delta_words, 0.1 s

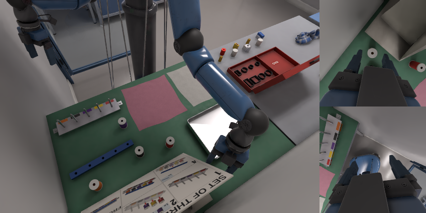R -486 508 556, -10 97 -22, -92 0 40, 94. L 214 609 131, -21 92 -34, -86 -1 51, 60. Base. Camera 1530, 2 85 53, 100 -2 0

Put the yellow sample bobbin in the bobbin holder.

R left 1 L left 3 down 3 near 10 tipaway 0 B500500500
